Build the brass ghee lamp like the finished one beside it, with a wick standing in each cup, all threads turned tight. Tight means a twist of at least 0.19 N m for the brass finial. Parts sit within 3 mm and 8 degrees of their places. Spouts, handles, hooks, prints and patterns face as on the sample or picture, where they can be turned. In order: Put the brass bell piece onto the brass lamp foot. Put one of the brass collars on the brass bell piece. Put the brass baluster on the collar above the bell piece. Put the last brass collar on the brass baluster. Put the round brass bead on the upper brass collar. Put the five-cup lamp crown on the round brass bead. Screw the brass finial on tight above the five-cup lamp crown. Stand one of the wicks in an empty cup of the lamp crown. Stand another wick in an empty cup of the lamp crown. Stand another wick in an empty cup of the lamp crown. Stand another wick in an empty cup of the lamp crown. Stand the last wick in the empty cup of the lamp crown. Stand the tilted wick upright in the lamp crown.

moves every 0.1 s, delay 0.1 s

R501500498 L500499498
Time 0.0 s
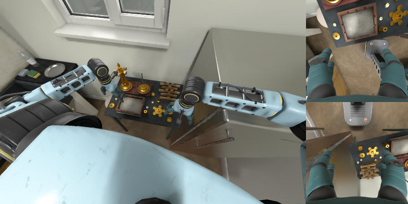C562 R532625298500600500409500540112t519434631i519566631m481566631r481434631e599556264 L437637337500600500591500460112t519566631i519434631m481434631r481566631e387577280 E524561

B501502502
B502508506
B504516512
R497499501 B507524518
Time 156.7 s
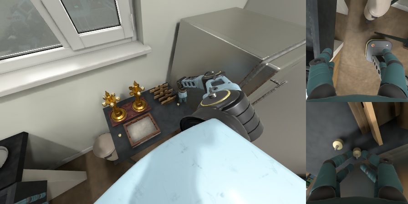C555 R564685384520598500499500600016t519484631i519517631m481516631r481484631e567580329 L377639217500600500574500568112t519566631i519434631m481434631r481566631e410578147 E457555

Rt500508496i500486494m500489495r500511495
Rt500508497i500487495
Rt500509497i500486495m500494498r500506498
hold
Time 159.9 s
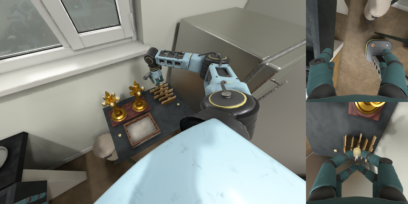C555 R503630386516598514433500575014t519485631i519515631m481507628r481493628e559566338 L377638216500600500574500568112t519566631i519434631m481434631r481566631e410578147 E457555

R438486498500484500500
R446494498501487500500
R456501498501491500500
R470505499501495501500
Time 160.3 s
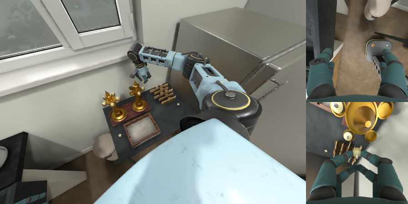C555 R484625386514598516421501562014t519485631i519515631m481507628r481493628e542567340 L378638216500600500574500568112t519566631i519434631m481434631r481566631e410578147 E457555

R482506499
R492504499
hold
hold
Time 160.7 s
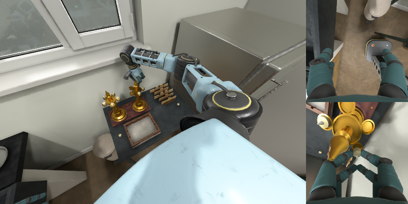C555 R473626385512598517417500556014t519485631i519515631m481507628r481493628e534568340 L378638216500600500574500568112t519566631i519434631m481434631r481566631e410578147 E457555

hold
hold
hold
R502500500
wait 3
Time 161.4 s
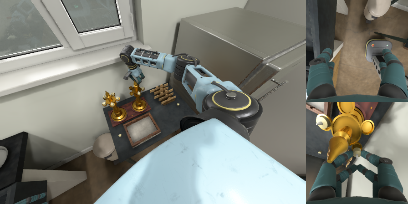C555 R473627386512598517418500557014t519485631i519515631m481507628r481493628e534568340 L378638216500600500574500568112t519566631i519434631m481434631r481566631e410578147 E457555

R501502499
R502504499
R502506499
R501507499t500506498i500489496m500498499r500502499
R501507499t500502500i500496499m500499500r500501500
